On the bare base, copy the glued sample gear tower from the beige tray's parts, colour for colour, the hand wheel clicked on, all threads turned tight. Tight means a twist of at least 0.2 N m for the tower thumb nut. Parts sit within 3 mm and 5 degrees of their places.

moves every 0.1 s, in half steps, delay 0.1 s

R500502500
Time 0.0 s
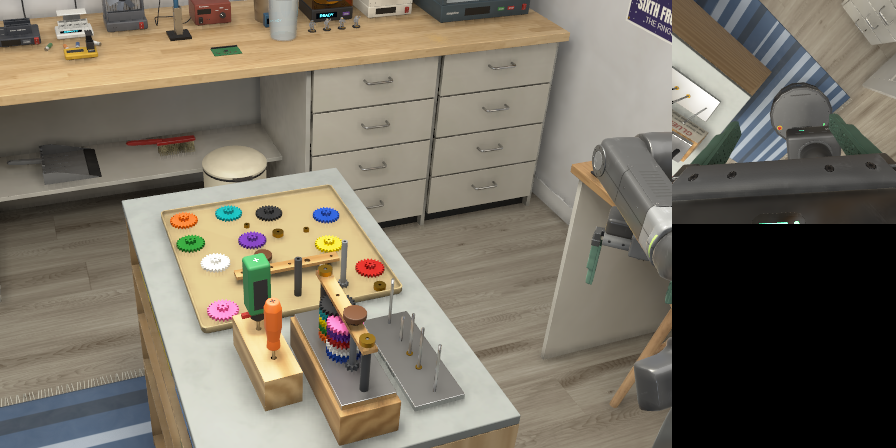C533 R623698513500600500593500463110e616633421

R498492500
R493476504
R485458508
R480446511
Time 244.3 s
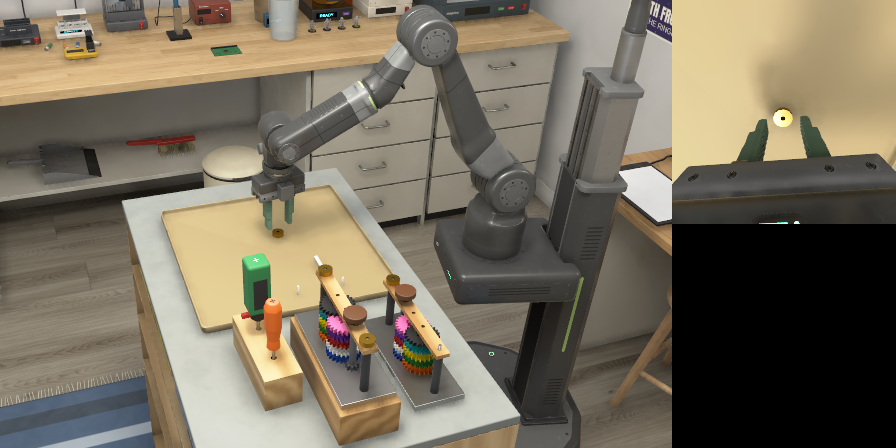C533 R475761648500600500585500552040e543650654

hold
R496504499
R496518499500498500500
R496532499500496500500
R496534499
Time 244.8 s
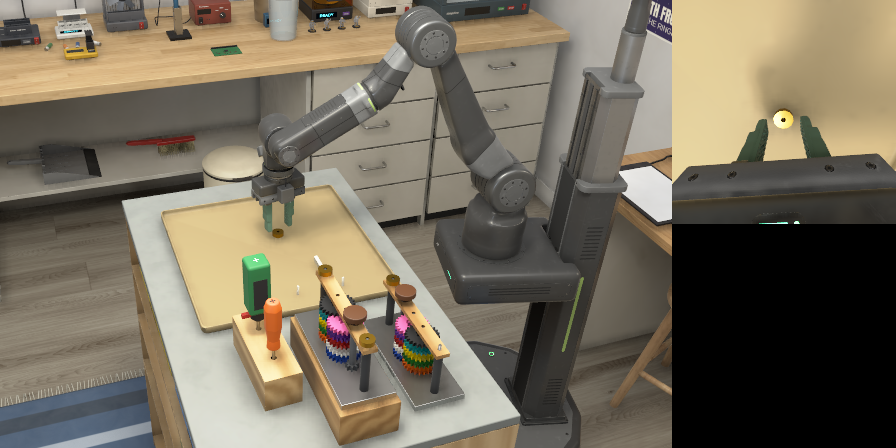C533 R475763648500600500585500553040e543651653

R496528499
R498516500
hold
hold
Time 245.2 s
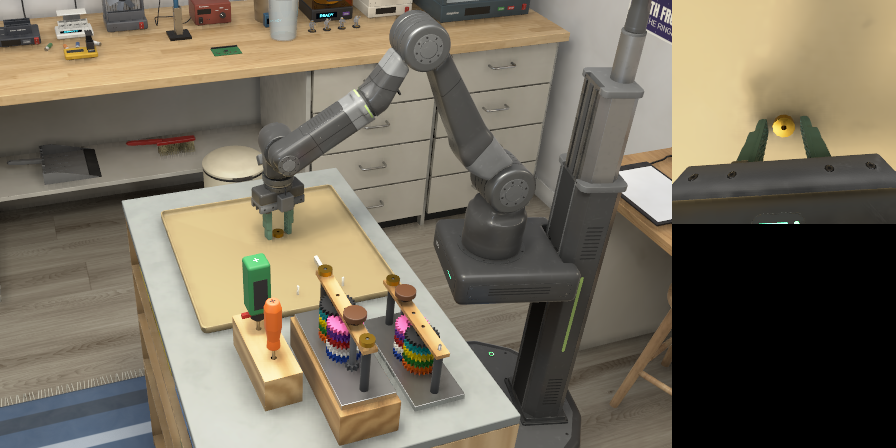C533 R475768648500600500584500554040e540653652

hold
R496504499500500498460
hold
hold
hold
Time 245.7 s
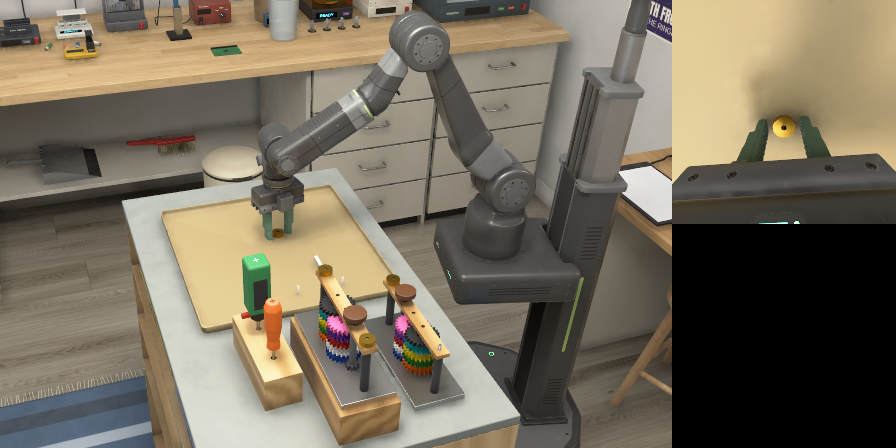C533 R475768648500600500584500554034e540653652

hold
hold
R496500501
R498488500500498500500
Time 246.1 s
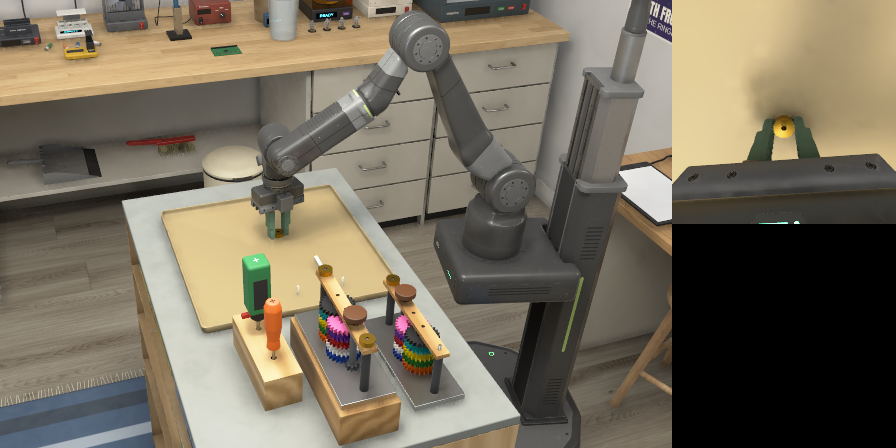C533 R475768648500600500584500554024e540653652

R497474497500494500500
R503466487500486500500
R511466477500478500500
R520466464500470500500
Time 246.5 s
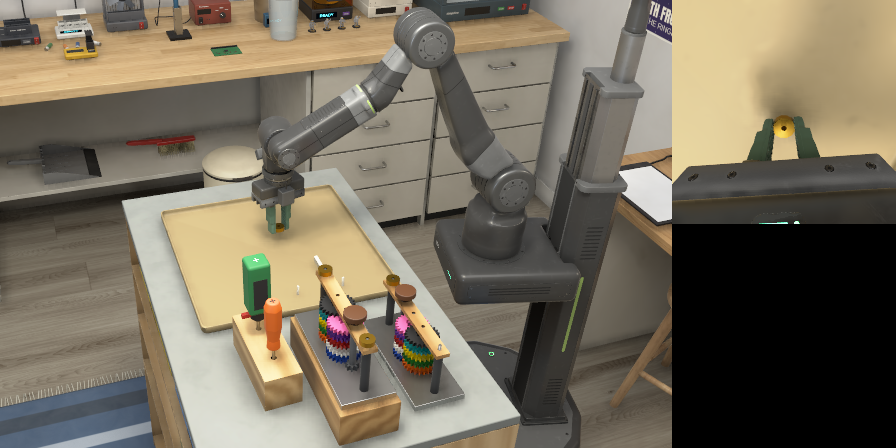C533 R476762647500600500581500558024e543651653

R526466455500466500500
R529468450500464500500
R529472448500464498500
R528476446500464498500
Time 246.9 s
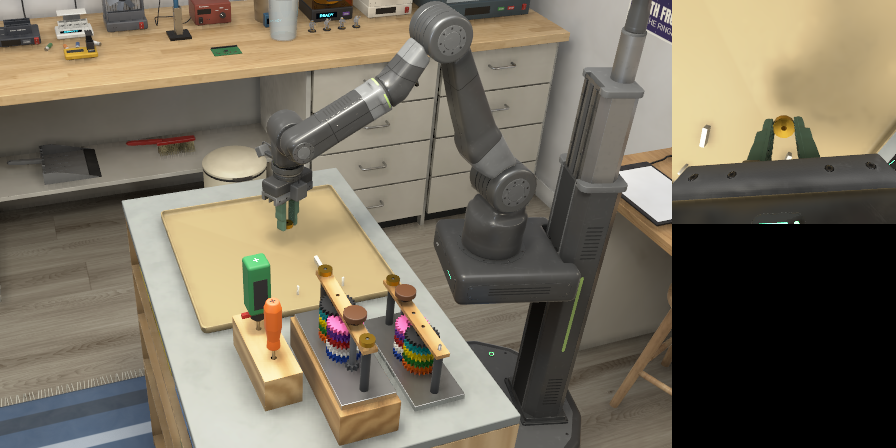C533 R482755637499600500564500577024e551647651

R530478445500464498500
R532478445500464500500
R532478445500464500500
R532480445500464498500
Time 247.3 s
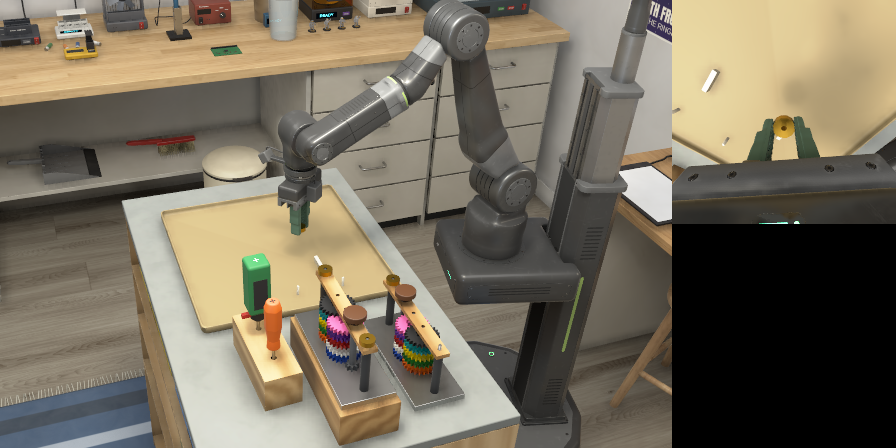C533 R489749625500600500541500591024e558644648

R532480445500464498500
R530482444500464500500
R532482443498464500500
R532484445498464499500
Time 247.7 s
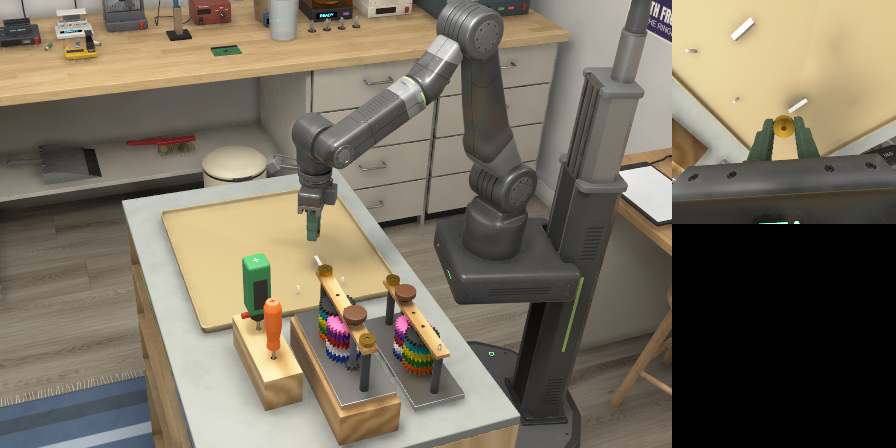C533 R497744613500600501514499599024e564643645

R532484445500464498500
R532484443500464500500
R533486443500464500500
R534486445500464500500
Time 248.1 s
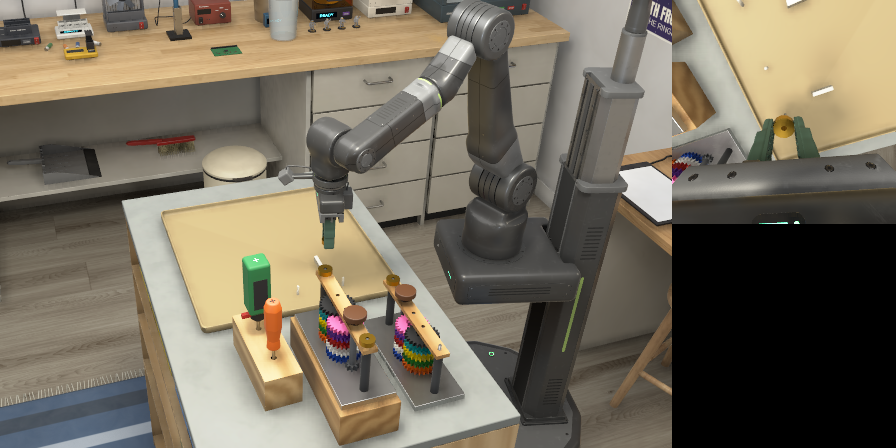C533 R505740600500600500486500599024e568642642

R532486443500464498500
R532486443500464498500
R532488443500464500500
R534488445498464500500
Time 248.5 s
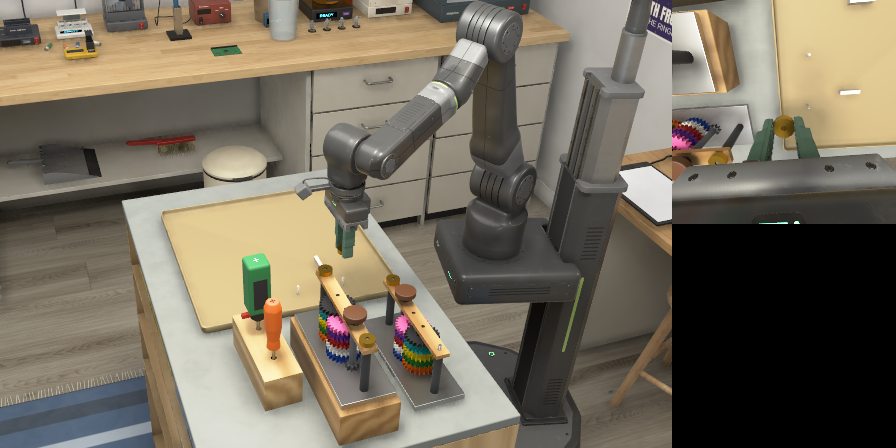C533 R513737588500600500459500591024e572642639

R534490445498464499500
R533490443500464498500
R533490443500462500500
R533490443500464500500
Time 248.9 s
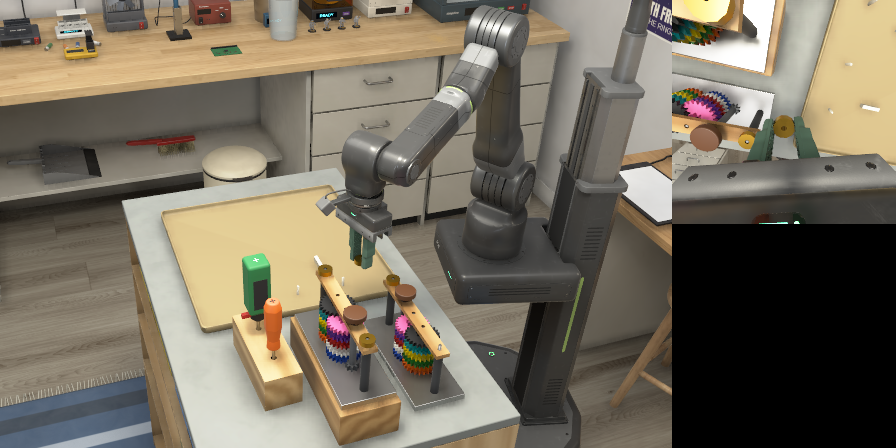C533 R521734575500600500435500576024e575642635

R533492443500464500500
R533494443500464498500
R533494443498464499500
R533494443498464500500
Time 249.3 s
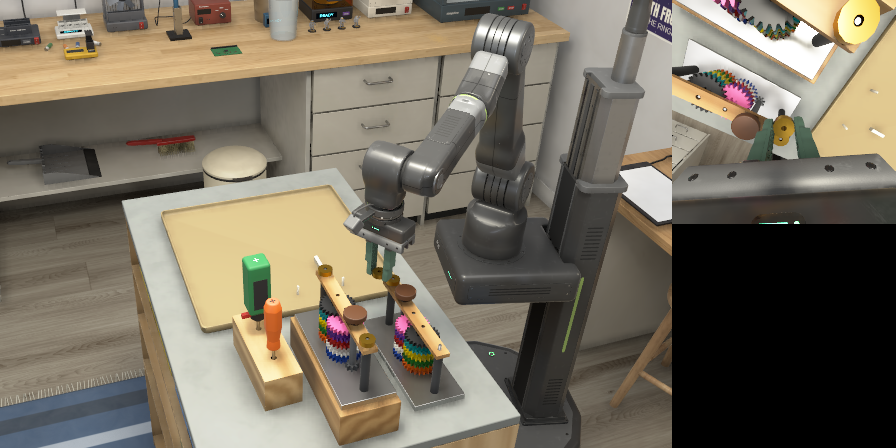C533 R529732562500600500416500555024e577644629

R533494443500464500500
R533496443500464500500
R533498443500464498500
R533500443500464498500
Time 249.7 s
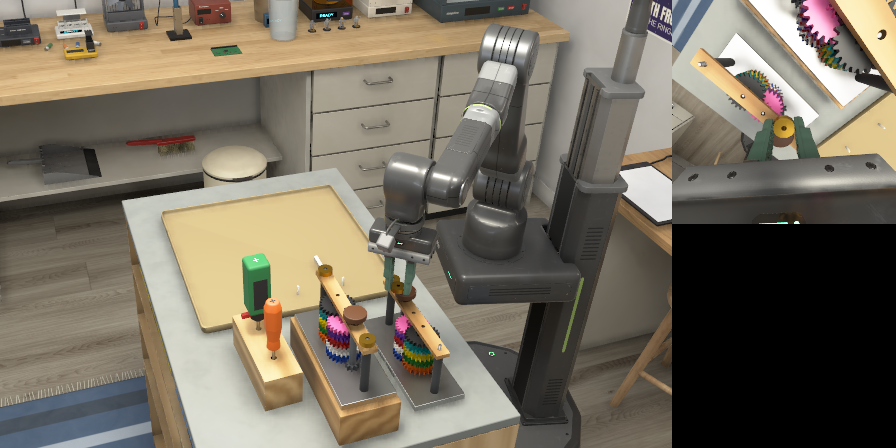C533 R537730549500600500404500530024e579647623

R533502441498464500500
R533506443500464500500
R533508443500464500500
R532512445498464499500
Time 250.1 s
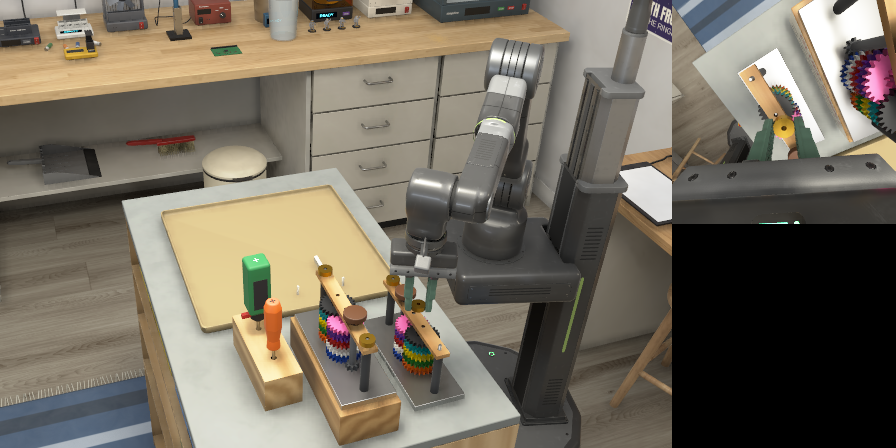C533 R545730537500600500400500502024e581651615

R529516450500468498500
R522516462500476500500
R514514474500482500500
R505508488
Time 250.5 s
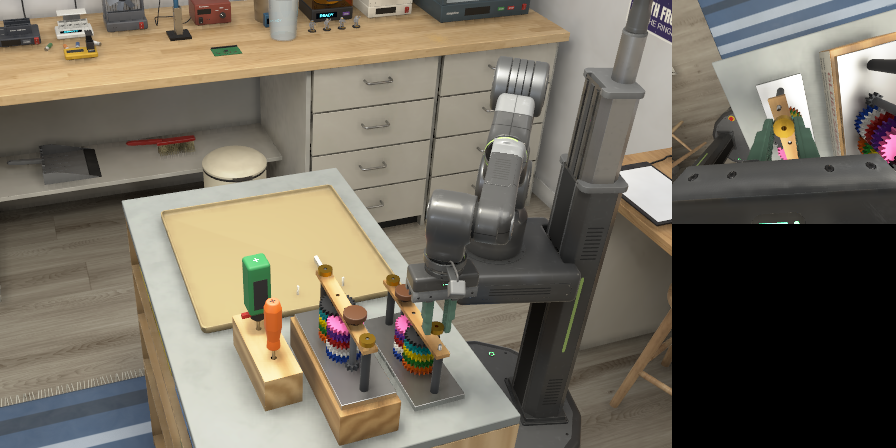C533 R552733526500600500402500478024e583656607

hold
R498502500498500500500
hold
hold
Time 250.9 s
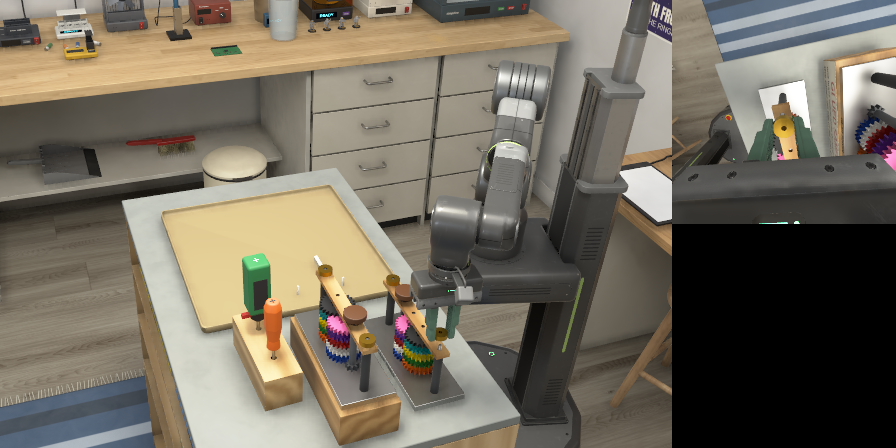C533 R553734524500600500403500474024e583656606

R498512500
R499522502
R499522502
R498516500
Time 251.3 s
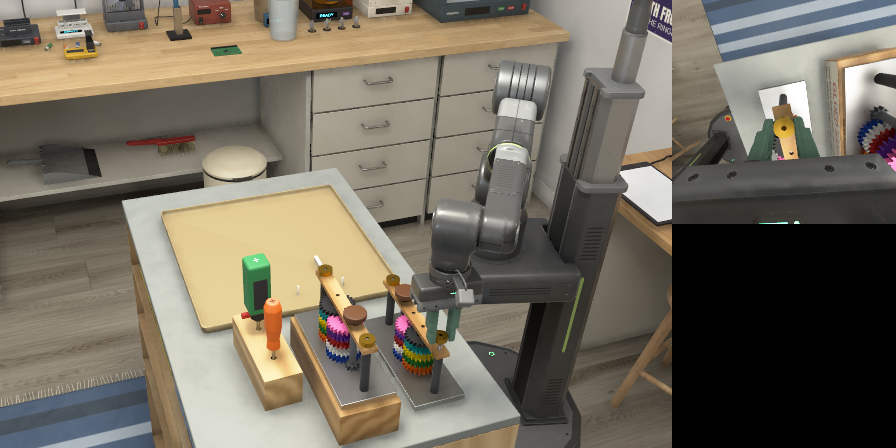C533 R554737524500600500403500474024e583656606

R498516500
R498514500
R496512501
hold
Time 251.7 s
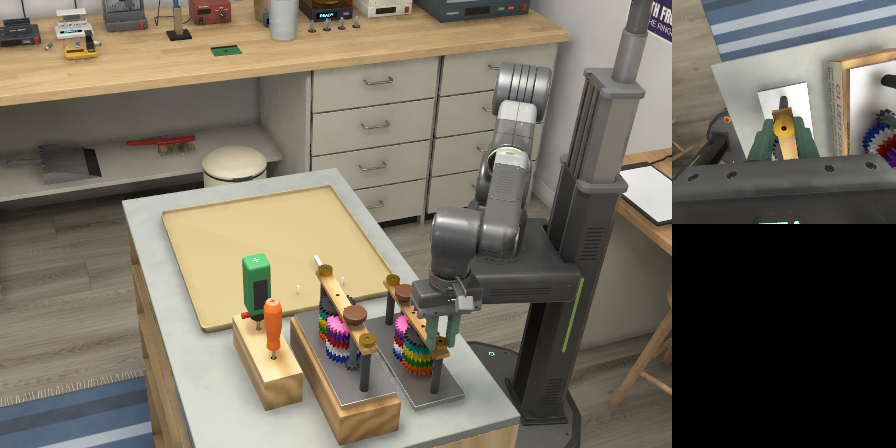C533 R554740524500600499403500474024e583657605

hold
R496502501502532500500
R496502501502566500500
R496502501500588500500
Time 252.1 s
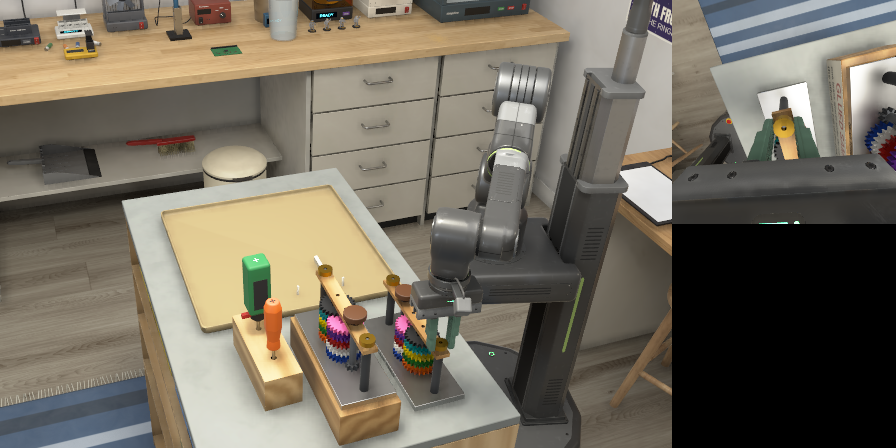C533 R554740524500600499401500484024e583657605

R496502501500602500500
R496502501500608498500
R496502501500608498500
R496502501501608498500
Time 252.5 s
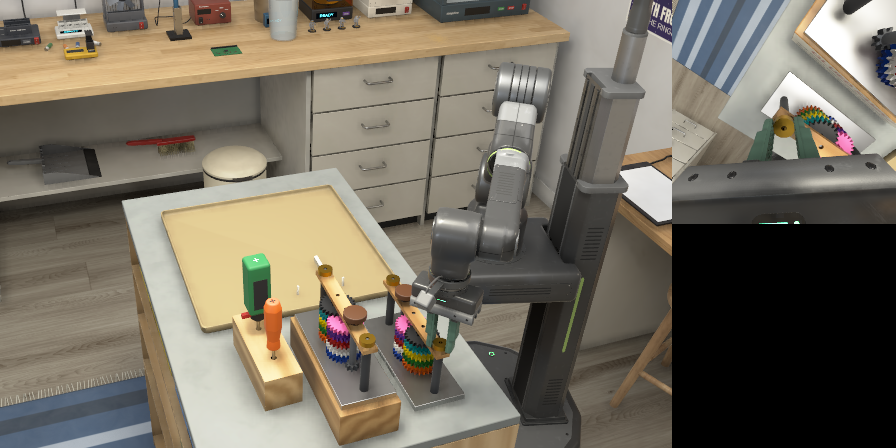C533 R554740524500600499416500554024e583657605

R496502501502608500500
R496502501500608500500
R496502501500608500500
R496502501500608500500
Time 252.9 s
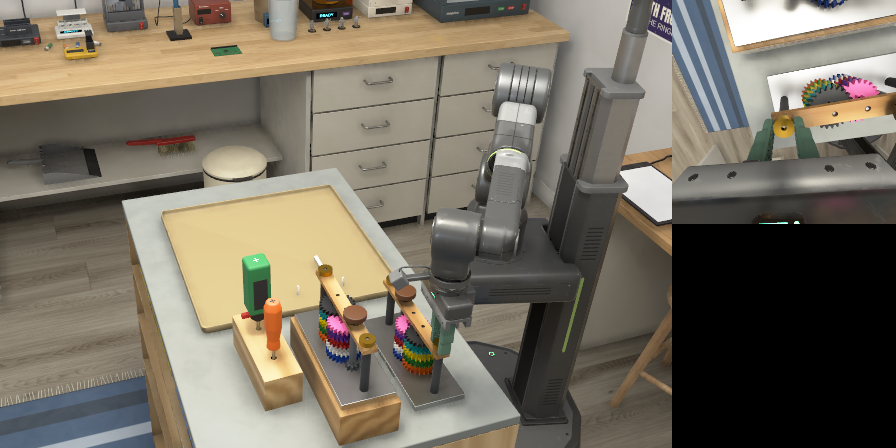C533 R554740524500600499482501598024e583657605

R496502501500608500500
R496502501502608500500
R496502501500608498500
R496502501500608498500
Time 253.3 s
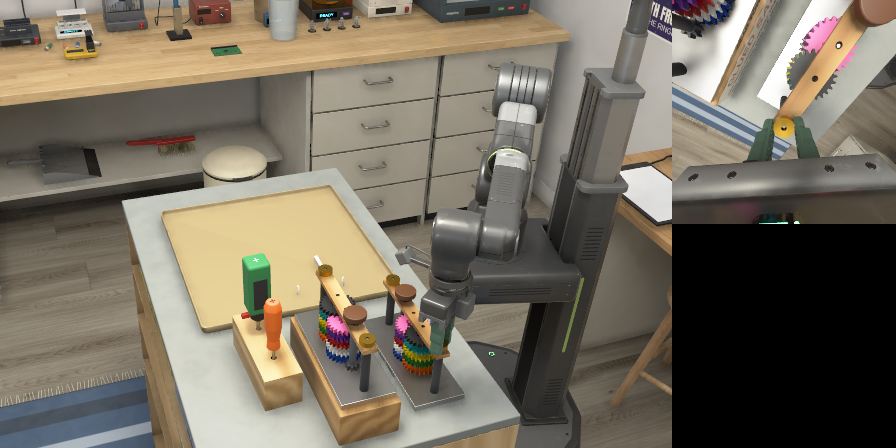C533 R554740524500600500560500580024e583657605

R496502501502604500500
R496502501502592500500
R496502501500576500500
R496502499500546500500
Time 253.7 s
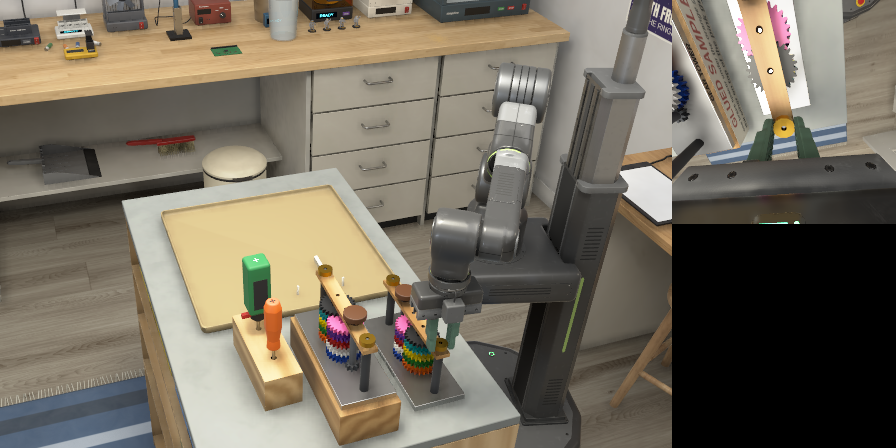C533 R554740524500600500599500515024e583657605

hold
hold
hold
R496502501500498500511
hold
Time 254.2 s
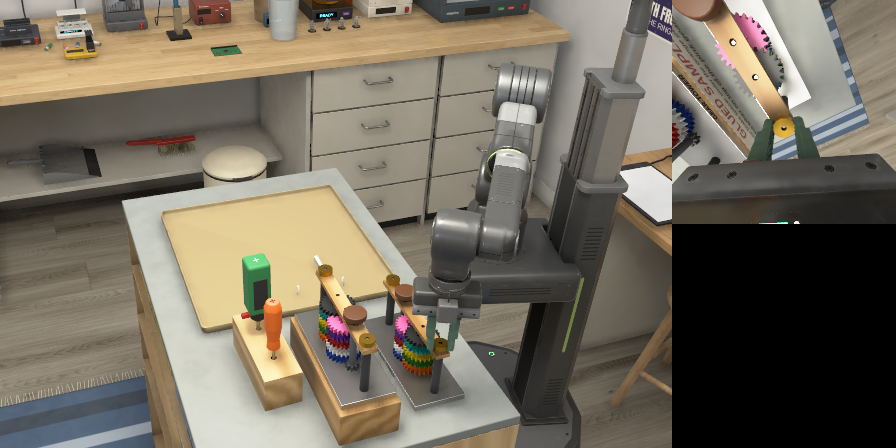C533 R554740524500600500600500495024e583657605

hold
hold
R498502500500492500500
R498504500500478500500
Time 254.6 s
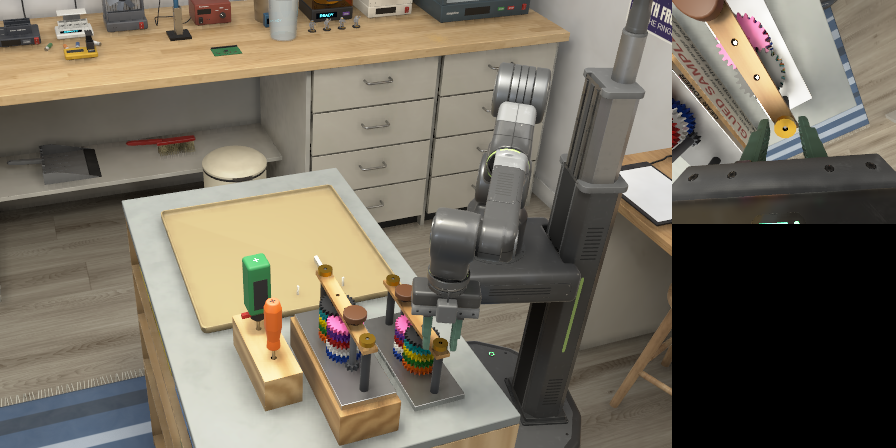C533 R554740524500600500600500496035e583657605

R498506500502458500500
R498504500502440500500
R498502499500424500500
R496502501500410498500
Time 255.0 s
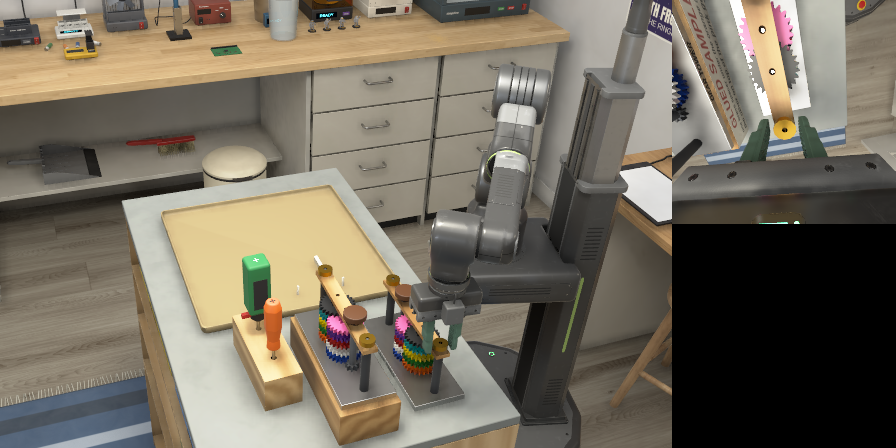C533 R554741524500600500595500532035e583658604

R496502501500402498500
R498502500500400500500
R498502500500398500500
R498502500500398500500
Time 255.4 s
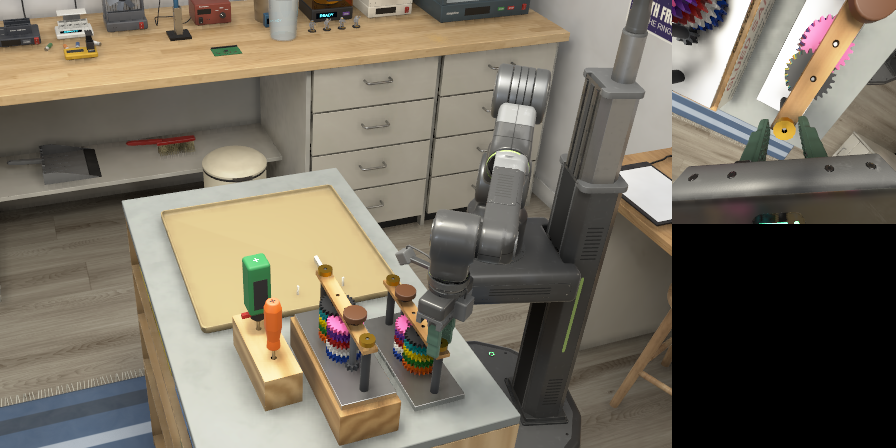C533 R554741524500600500547500588035e583658605

R498502500500398498500
R498500500500398498500
R496500501500398500500
R498502500500398500500
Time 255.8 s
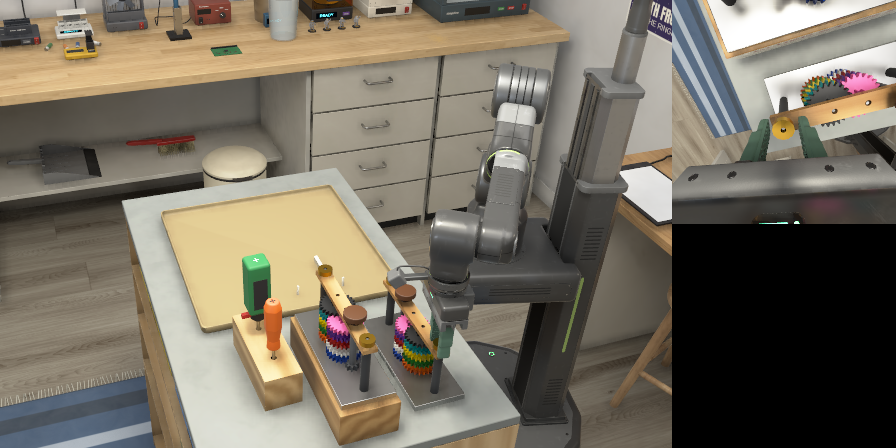C533 R554741524500600500471500596035e583658605

R498502499500398500500
R498502499500398500500
R498502500500400500500
R498502500500400500500
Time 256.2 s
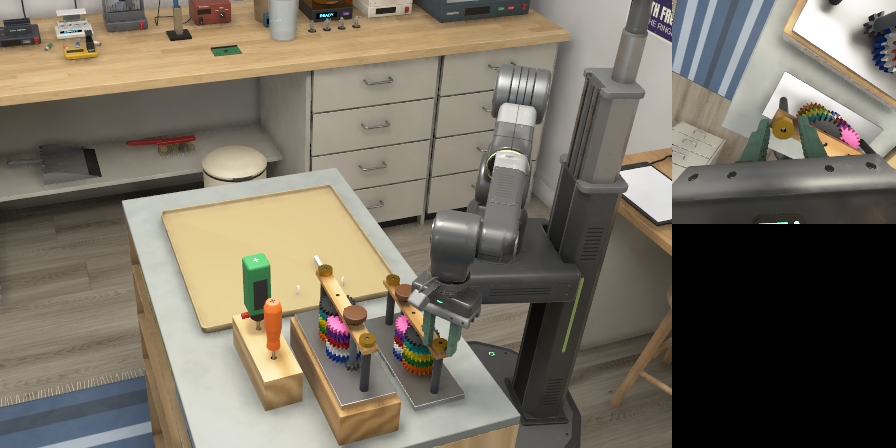C533 R554741524500600500412500548035e583658605

R496502501500398500500
R496502501500398500500
R498502500500398500500
R498500500500398498500
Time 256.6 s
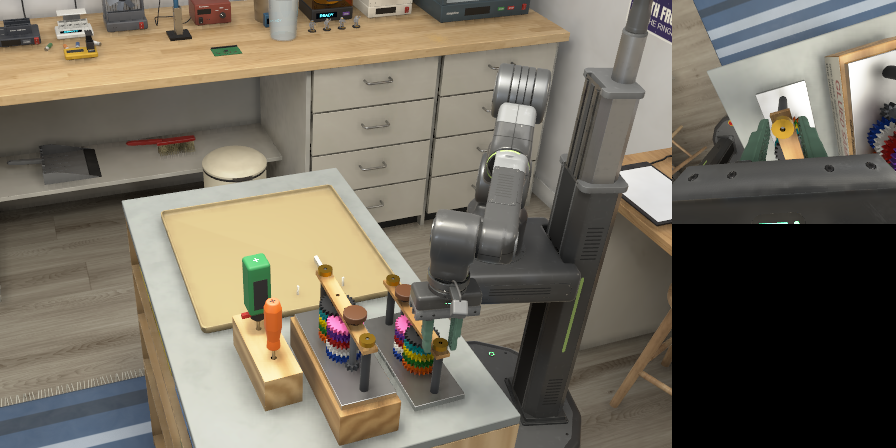C533 R553741524500600500404500473035e583658605

R498502500500398500500
R496502501500398500500
R498502500500398500500
R498502500500398500500
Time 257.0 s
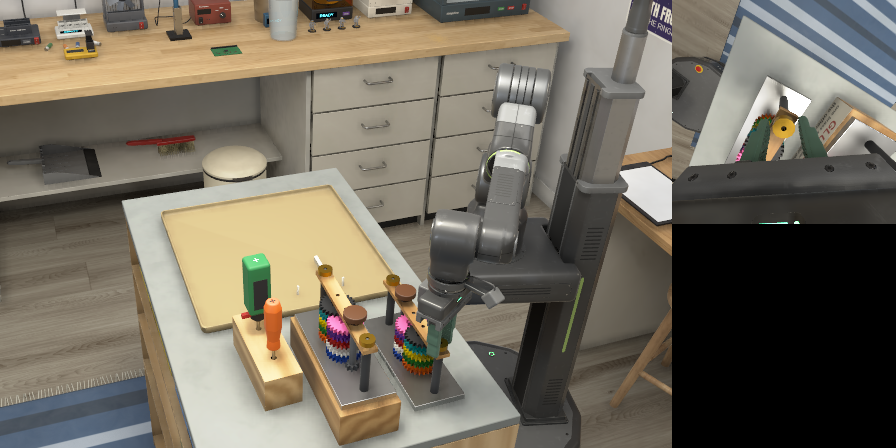C533 R553741524500600500451500413035e583657605

R498502500500398500500
R498500500500400500500
R498502499500400500500
R498502499500398500500
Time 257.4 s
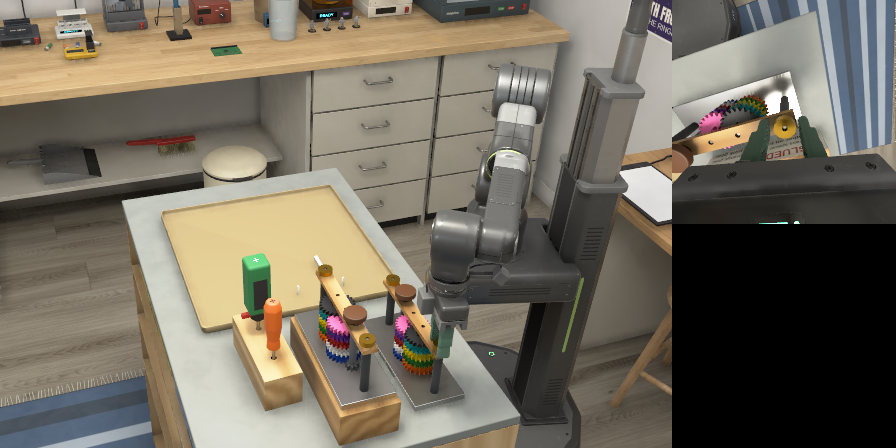C533 R554741524500600500526500404035e583657605

R496502501500404498500
R496500501500418498500
R498502500500442500500
R500502500500474500500
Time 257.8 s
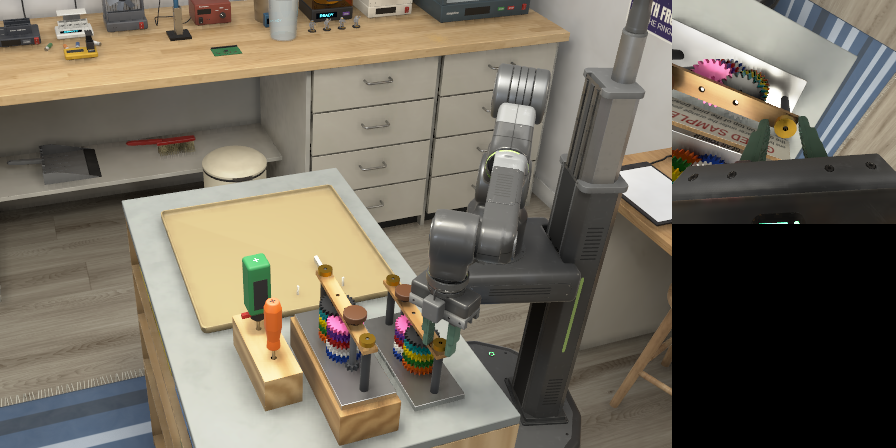C533 R553741524500600500581500441035e583658605

R498502500
hold
hold
R498502500500500500465
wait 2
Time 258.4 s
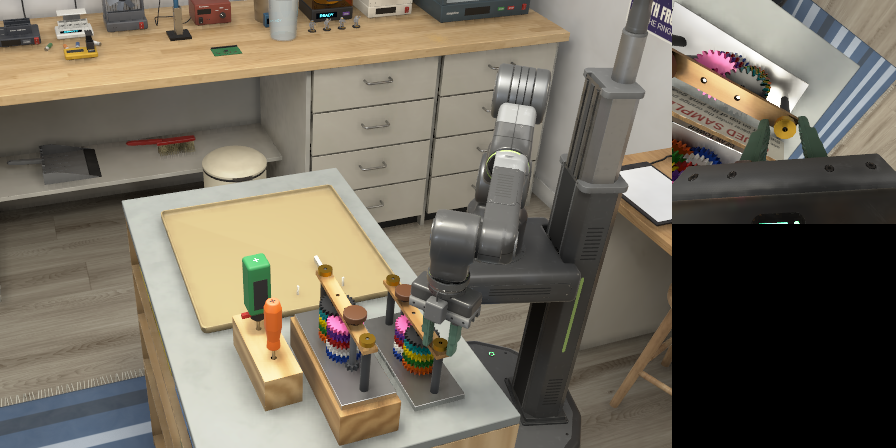C533 R554741524500600500584500446035e583658605

hold
hold
hold
R496502501500518500500
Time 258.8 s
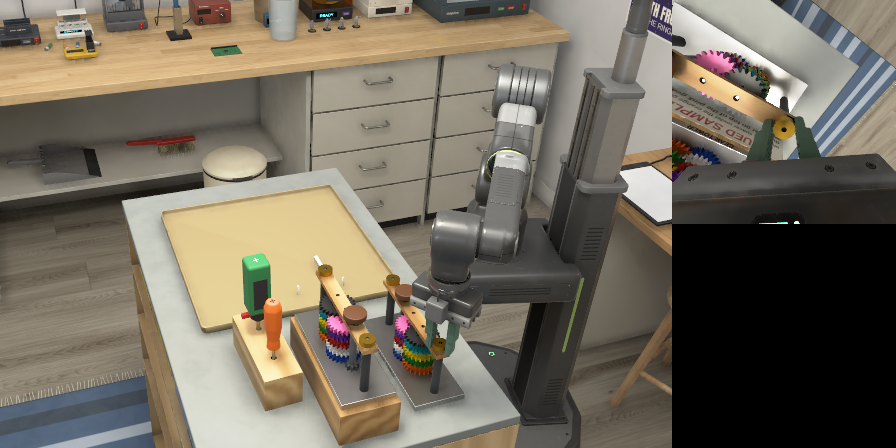C533 R554741524500600500584500446026e583658605

R496502501500546500500
R496502501500574500500
R496502501500594500500
R496502501500602500500
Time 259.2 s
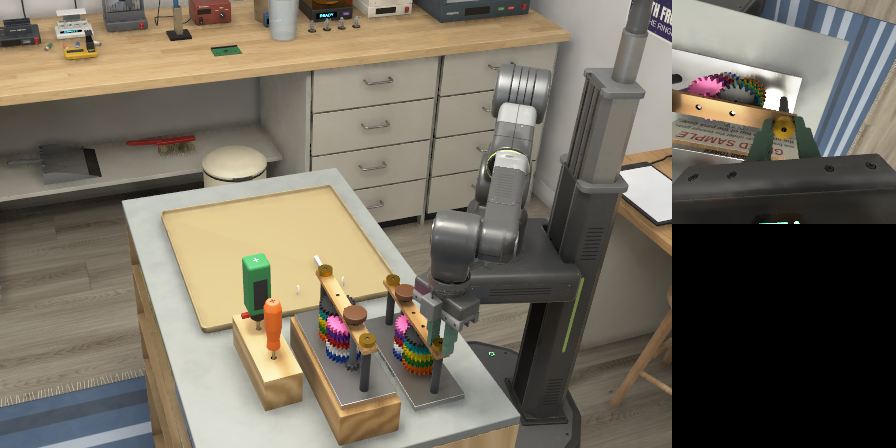C533 R554741524500600500555500417025e583658605

R496502501500604500500
R496502501500606500500
R496500501500606500500
R496500501500606500500
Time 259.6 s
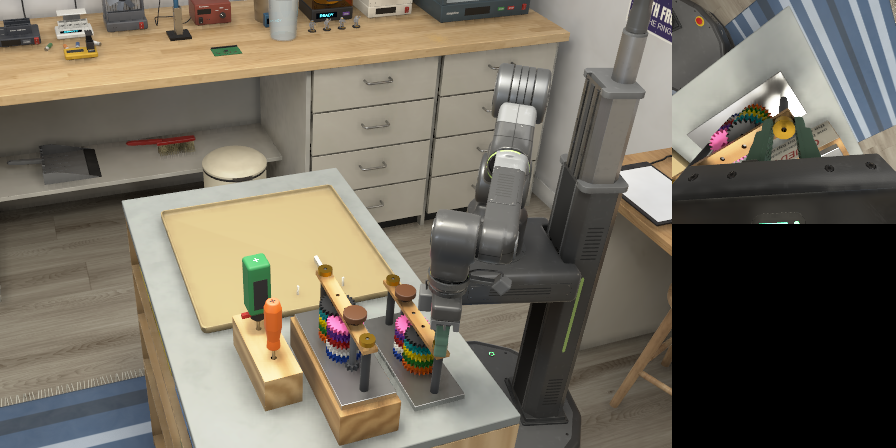C533 R554741524500600500479500402025e583657605

R496500501500606500500
R496500501502604500500
R496500501502604500500
R496500501500606500500
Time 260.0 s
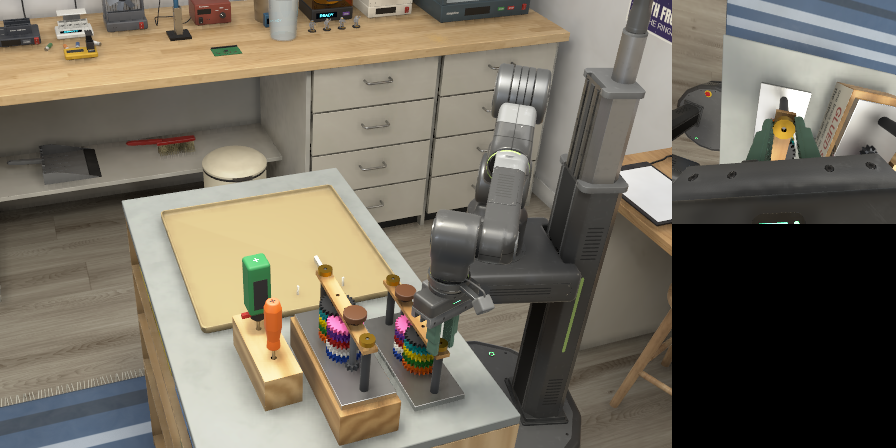C533 R554741524500600500416500446025e583658605

R496500501500606500500
R496500501500606500500
R496500501500606500500
R496500501500606500500
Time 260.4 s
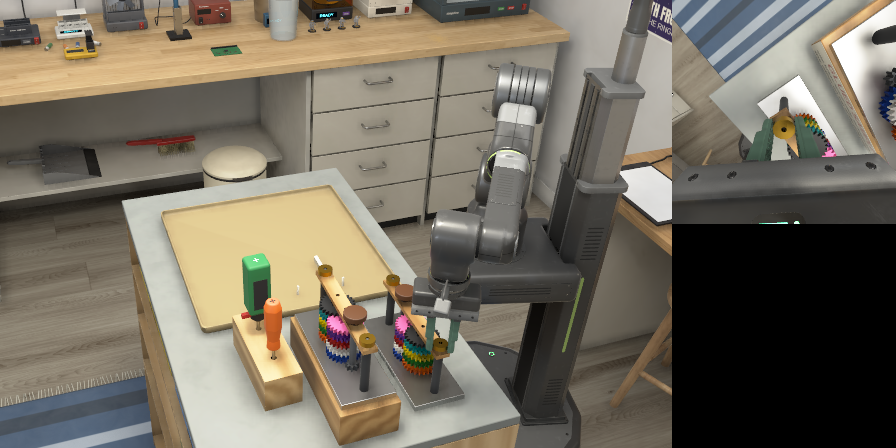C533 R554741524500600500403500524025e583657605

R496500501502606500500
R496500501502606500500
R496500501500604500500
R496500501500604500500
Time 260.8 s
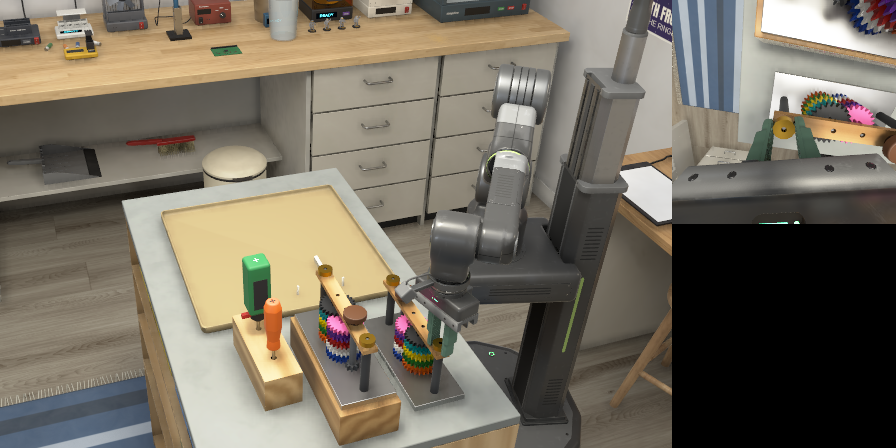C533 R554741524500600500449500586025e583658604

R496500501500606500500
R496500501500606500500
R496500501500606500500
R496500501500606500500
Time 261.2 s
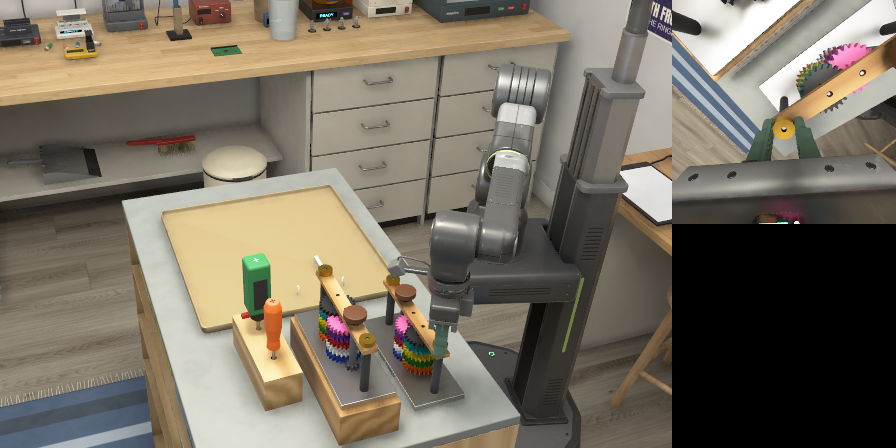C533 R554741524500600500526500596025e583657605

R496500501502606500500
R496500501502606500500
R496500501500604502500
R496500499500596502500
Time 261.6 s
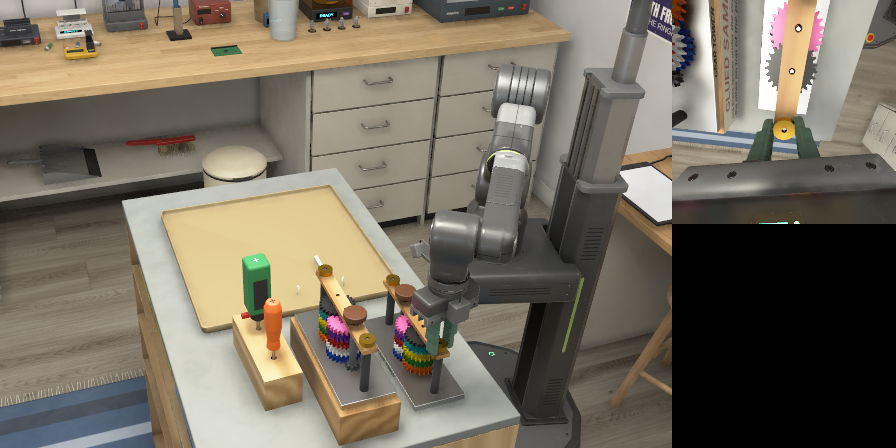C533 R554741524500600500588500548024e583658605

R496500499500584500500
R496500499500560500500
R496500499500528500500
hold
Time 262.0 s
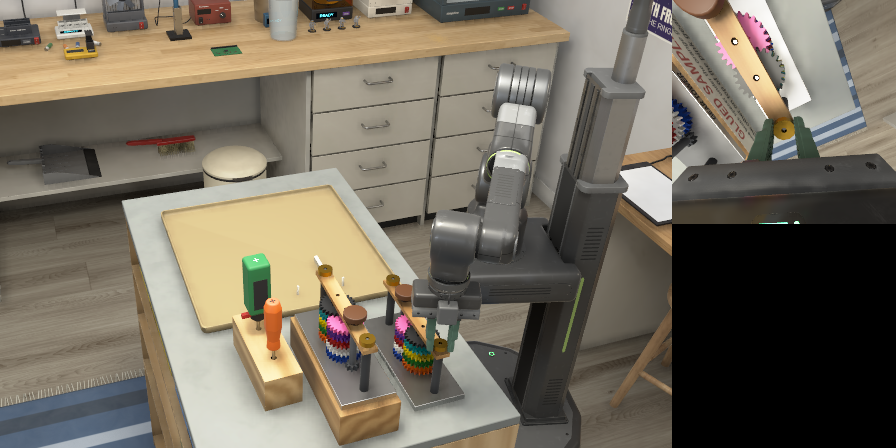C533 R554741524500600500600500496024e583658605

hold
R496500499500498500511
hold
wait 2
R498502500500496500500
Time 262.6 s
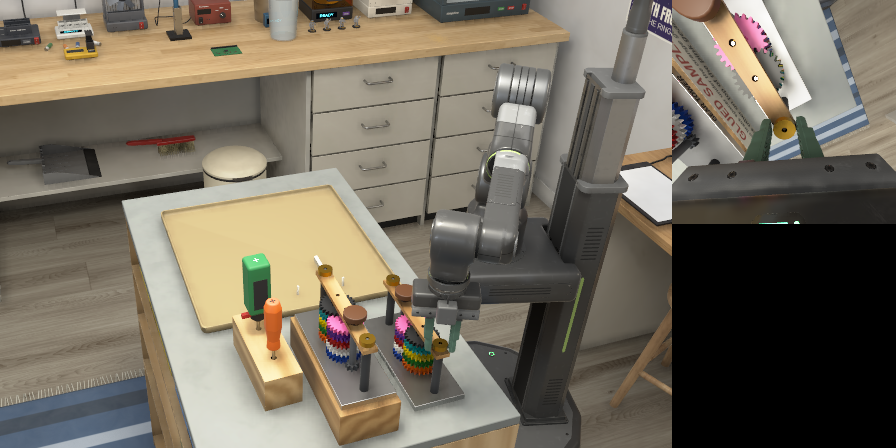C533 R554741524500600500600500495035e583658605

R498502500500484500500
R498500500500468500500
R498502500500450500500
R498502500500434500500
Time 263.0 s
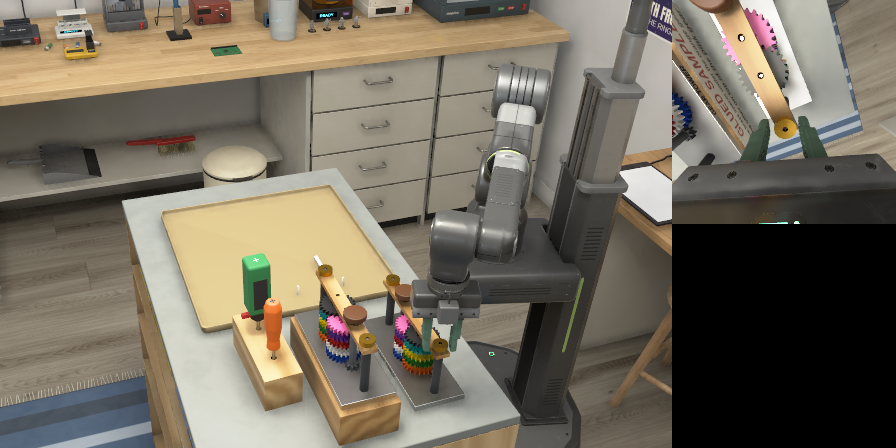C533 R553741524500600500600500507035e583658605

R498502500500418500500
R498502500500404500500
R498502500500398500500
R498500500500398498500
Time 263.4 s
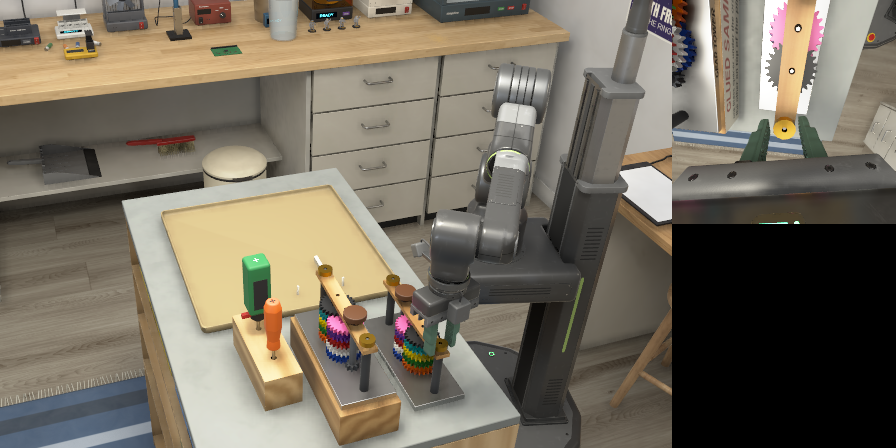C533 R554741524500600500577500563035e583657605

R496500501500398498500
R496502501500398500500
R498502500500398500500
R498502499500400500500
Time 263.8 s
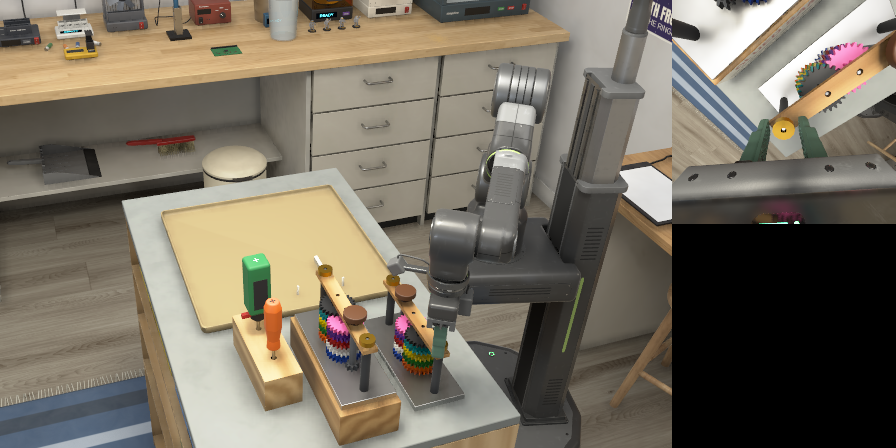C533 R553741524500600500510500599035e583657605

R498502499500400500500
R498502500500398500500
R498502500500398500500
R496502501500398500500
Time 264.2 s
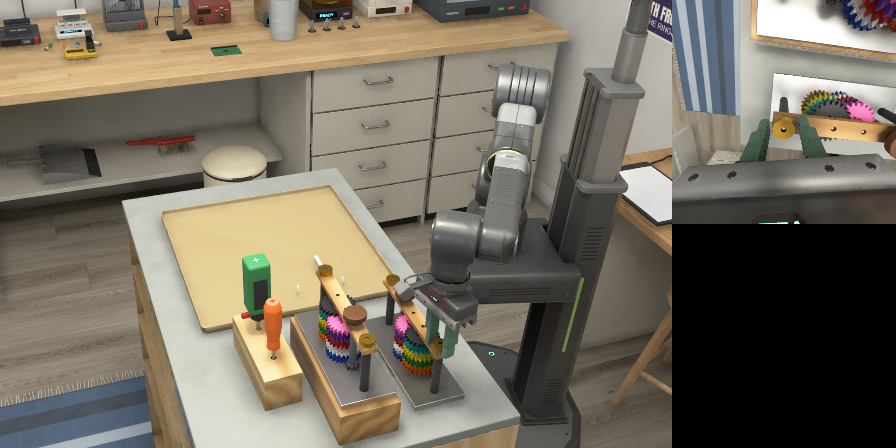C533 R554741524500600500437500578035e583657605

R496502501500398500500
R498502500500398500500
R498500500500398500500
R498500500500398500500
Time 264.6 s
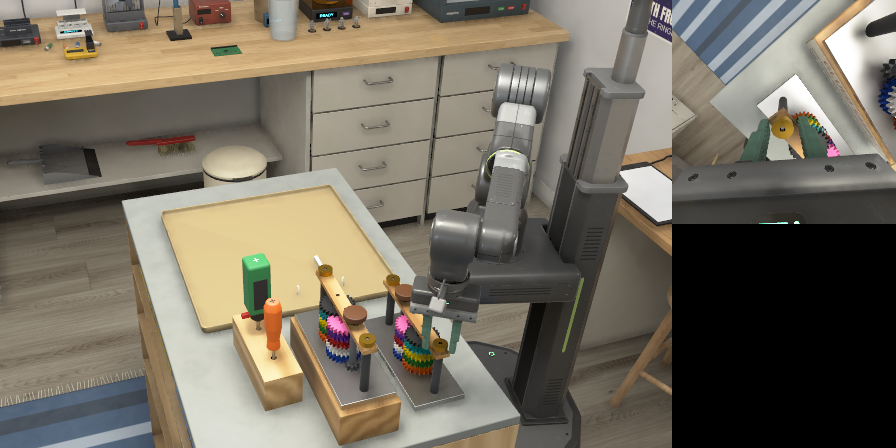C533 R553741524500600500401500511035e583657605

R498502500500398500500
R498502500500398500500
R498502500500400500500
R498502500500400500500
